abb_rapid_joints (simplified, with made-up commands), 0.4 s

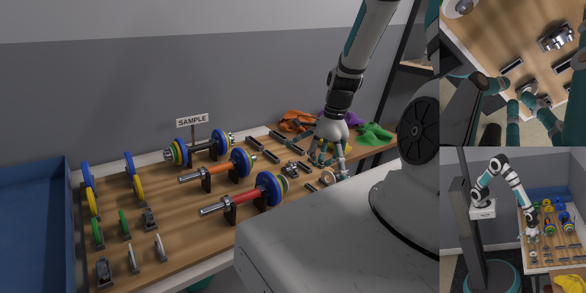R joints 37 35 117 6 31 48, 428 -262 131, 0 6 -100, 1 -100 -6, 23, tips 0 -19 147, 111 -36 131, 11 16 146, -12 16 146, -110 -36 132. Torso joints 777. Base. Camera -9 324 561, 76 -41 -50, -46 -89 1
MoveAbsJ [37.1,34.8,116.7,5.5,30.8,47.6], v10, fine, tool0;
g_MoveTo 23.3;
Set_thumb [0.0,-19.4,146.6];
Set_index [111.2,-36.3,130.7];
Set_middle [11.5,16.2,146.3];
Set_ring [-11.5,16.0,146.5];
Set_little [-110.2,-35.5,131.7];
Set_torso [776.9];
Set_base [0.0,0.0,0.0];

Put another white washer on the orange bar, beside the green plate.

MoveAbsJ [41.4,41.1,111.2,0.4,27.7,47.7], v200, fine, tool0;
g_MoveTo 24.0;
Set_thumb [0.0,-20.1,146.4];
Set_index [113.1,-36.7,128.8];
Set_middle [11.5,16.4,146.3];
Set_ring [-11.5,16.3,146.5];
Set_little [-112.2,-36.8,129.4];
Set_base [0.0,-0.2,0.0];
